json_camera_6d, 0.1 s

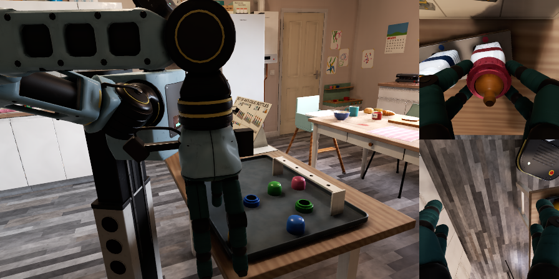R 3 110 321, 5 96 29, -16 -28 95, 112, tips 19 -66 131, 19 66 131, -19 66 131, -19 -66 131. L 85 -45 1421, 5 95 29, 33 26 -91, 38, tips 19 27 131, 19 -27 131, -19 -27 131, -19 27 131. Base. Camera 492, -5 -96 -29
{"right": {"position": [0.003, 0.110, 0.321], "rotation": [-0.986, 0.095, -0.139, -0.160, -0.276, 0.948], "gripper": 0.112, "thumb": [0.019, -0.066, 0.131], "index": [0.019, 0.066, 0.131], "middle": [-0.019, 0.066, 0.131], "ring": [-0.019, -0.066, 0.131]}, "left": {"position": [0.085, -0.045, 1.421], "rotation": [0.944, -0.139, 0.299, 0.327, 0.263, -0.908], "gripper": 0.038, "thumb": [0.019, 0.027, 0.131], "index": [0.019, -0.027, 0.131], "middle": [-0.019, -0.027, 0.131], "ring": [-0.019, 0.027, 0.131]}, "base": [0.000, 0.000, 0.000]}

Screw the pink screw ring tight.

{"right": {"position": [0.003, 0.110, 0.321], "rotation": [-0.986, 0.094, -0.139, -0.160, -0.277, 0.947], "gripper": 0.112, "thumb": [0.019, -0.066, 0.131], "index": [0.019, 0.066, 0.131], "middle": [-0.019, 0.066, 0.131], "ring": [-0.019, -0.066, 0.131]}, "left": {"position": [0.085, -0.045, 1.421], "rotation": [0.958, 0.035, -0.285, -0.282, 0.294, -0.913], "gripper": 0.023, "thumb": [0.018, 0.019, 0.129], "index": [0.019, -0.011, 0.127], "middle": [-0.019, -0.012, 0.127], "ring": [-0.019, 0.011, 0.127]}, "base": [0.000, 0.000, 0.000]}
